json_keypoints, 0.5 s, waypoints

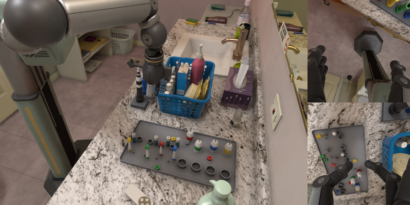R 472 -309 191, 1 6 -100, 39 92 6, 23, tips 0 -21 145, 23 100 132, 0 19 146, -23 101 131. L 301 205 345, 0 0 -100, 0 -100 0, 126, tips 0 76 145, 23 -74 147, 0 -74 147, -23 -74 147. Base. Camera 432 -914 670, 5 76 -64, 100 -6 0
{"right": {"points": [471.2, -315.8, 310.8, 464.0, -328.6, 189.8, 480.8, -288.9, 192.3], "thumb": [0.0, -21.5, 144.7], "index": [23.0, 99.8, 131.8], "middle": [0.0, 19.5, 146.3], "ring": [-23.0, 100.7, 131.0]}, "left": {"points": [301.2, 205.3, 465.1, 300.9, 132.3, 345.1, 300.8, 278.4, 345.1], "thumb": [0.0, 75.7, 144.9], "index": [23.0, -74.0, 146.6], "middle": [0.0, -74.0, 146.6], "ring": [-23.0, -74.0, 146.6]}, "base": [0.0, 0.0, 0.000]}

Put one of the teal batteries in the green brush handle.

{"right": {"points": [472.4, -383.8, 229.7, 466.1, -397.7, 108.6, 482.9, -357.5, 111.0], "thumb": [0.0, -21.4, 145.0], "index": [23.0, 102.4, 129.4], "middle": [0.0, 19.9, 146.1], "ring": [-23.0, 103.1, 129.4]}, "left": {"points": [301.1, 204.9, 465.3, 301.0, 131.9, 345.3, 300.9, 278.0, 345.3]}, "base": [-0.2, 0.0, 0.000]}
